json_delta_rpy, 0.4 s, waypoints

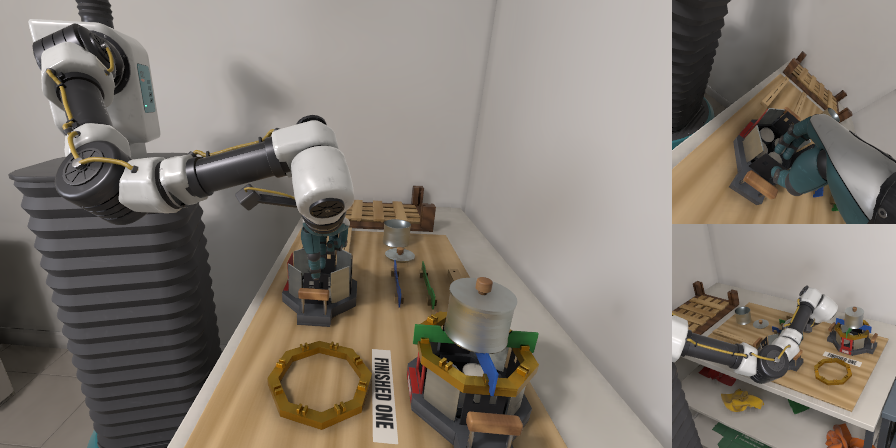R 429 -435 109, 1 11 -99, 20 97 11, 17, tips 15 31 124, 24 63 125, 6 63 125, -10 40 66, -21 39 60. Base. Camera 353 -969 391, 19 92 -35, 98 -20 1

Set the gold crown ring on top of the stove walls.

{"arm": {"position": {"x": 18.8, "y": -61.7, "z": 6.7}, "rotation": {"roll": -2.7, "pitch": 1.3, "yaw": -26.1}, "thumb": {"thumb_x": -0.6, "thumb_y": -0.4, "thumb_z": -0.6}, "index": {"index_x": 0.0, "index_y": 0.1, "index_z": 0.0}, "middle": {"middle_x": 0.0, "middle_y": -0.1, "middle_z": 0.0}, "ring": {"ring_x": -0.1, "ring_y": -0.4, "ring_z": -0.5}, "little": {"little_x": 0.3, "little_y": 0.1, "little_z": 0.1}}, "base": {"forward": 0.0, "left": -0.1, "turn_left": 0.0}}
